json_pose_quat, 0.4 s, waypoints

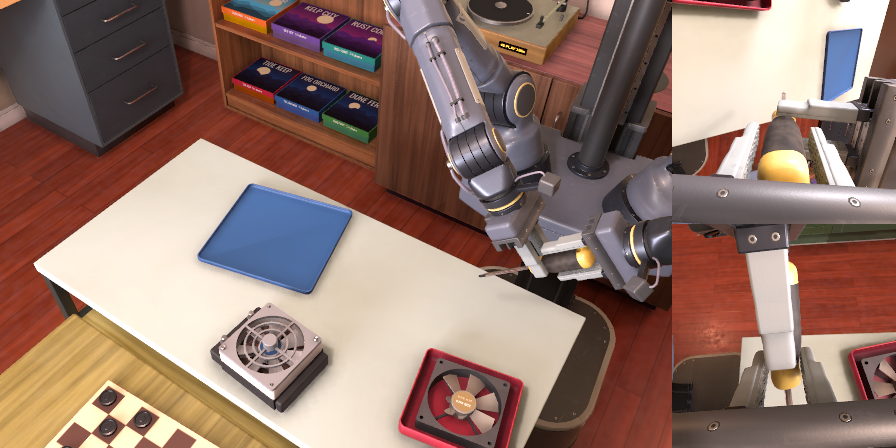R 421 10 194, 0 64 -76, 100 -1 0, 29. L 421 32 210, 0 -74 -68, 0 -68 74, 46. Base. Camera 1164 60 963, -60 -36 -72, -51 86 0
{"right": {"position": [0.421, 0.010, 0.194], "rotation": [0.243, -0.667, -0.662, -0.243], "gripper": 0.029}, "left": {"position": [0.421, 0.032, 0.210], "rotation": [0.401, 0.916, 0.002, 0.002], "gripper": 0.046}, "base": [0.000, 0.000, 0.000]}

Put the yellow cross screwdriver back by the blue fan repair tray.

{"right": {"position": [0.422, 0.007, 0.193], "rotation": [0.241, -0.668, -0.661, -0.243], "gripper": 0.015}, "left": {"position": [0.420, 0.050, 0.227], "rotation": [0.401, 0.916, 0.002, 0.001]}}
